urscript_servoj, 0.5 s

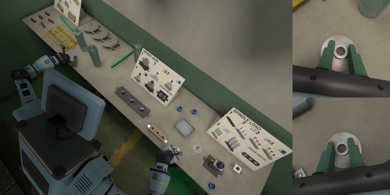R joints 51 78 -27 111 -138 61 60, 545 -523 24, 62 -26 -74, -41 -91 -1, 25. L joints 105 83 -88 80 -122 39 48, 563 699 22, 59 37 -71, 53 -85 0, 25. Torso joints 336. Base. Camera 239 -385 1190, 37 24 -90, 67 -74 7
servoj([0.8874, 1.3652, -0.4679, 1.9341, -2.4164, 1.0698, 1.0497]) # right
rq_move(198) # right
servoj([1.8283, 1.4479, -1.5286, 1.4031, -2.1322, 0.6882, 0.8383]) # left
rq_move(197) # left
set_torso([0.336])
set_base([0.000, 0.000, 0.0000])

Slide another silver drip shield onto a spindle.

servoj([0.9118, 1.3712, -0.4558, 1.9513, -2.3882, 1.1029, 1.0342]) # right
rq_move(255) # right
servoj([1.8466, 1.4592, -1.5072, 1.4278, -2.1243, 0.7290, 0.8237]) # left
rq_move(255) # left
set_base([0.000, 0.000, -0.0002])
